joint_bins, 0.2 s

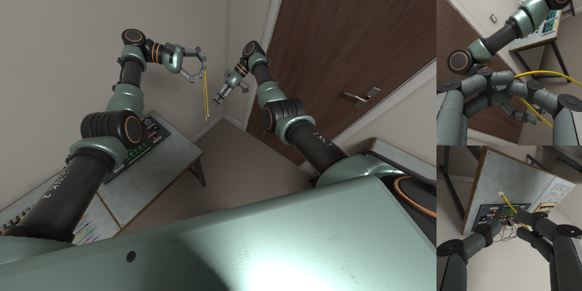R joints 60 5 38 47 -109 -143, 641 -129 329, -18 68 -71, -81 30 50, 17, tips 0 -18 146, 12 16 146, -12 16 147. L joints 68 -10 34 72 -102 -30, 620 -83 500, -30 -91 -27, -68 41 -61, 0, tips 0 6 130, 12 -3 130, -12 -3 131. Torso joints 889. Base. Camera 122 -16 812, 49 -11 -86, -22 -98 0

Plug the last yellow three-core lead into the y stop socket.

120 124 140 120 128 134 37 128 128 128 128 129 128 128 129 128 128 128 128 128 128 128 0 128 128 128 128 128 128 128 128 128 128 128 128 128
